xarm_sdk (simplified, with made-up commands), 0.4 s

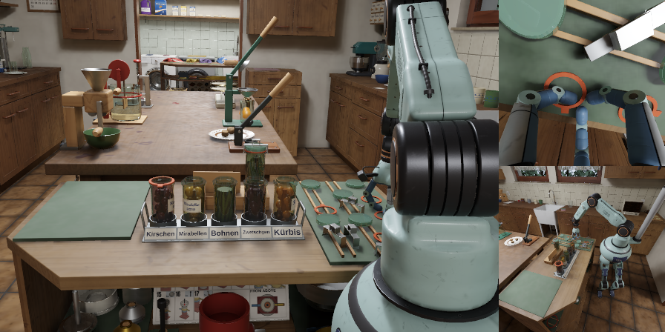R -389 -440 9, 0 0 -100, -57 -82 0, 17, tips 0 -16 133, 14 8 132, -14 8 133. Base. Camera 407 341 465, -42 -86 -30, -90 43 3
arm.set_servo_cartesian([-388.9, -440.0, 8.6, 179.9, 0.0, -34.9])
arm.set_gripper_position(100)
arm.move_thumb(0.0, -16.3, 132.7)
arm.move_index(14.4, 7.9, 132.4)
arm.move_middle(-14.3, 8.0, 132.7)
base.move(0.0, 0.0, 0.0)

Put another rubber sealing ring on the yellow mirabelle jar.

arm.set_servo_cartesian([-388.1, -440.6, 7.1, 179.8, 0.0, -34.8])
arm.set_gripper_position(45)
arm.move_thumb(0.0, -11.1, 132.4)
arm.move_index(10.3, 5.9, 132.3)
arm.move_middle(-10.3, 5.9, 132.5)
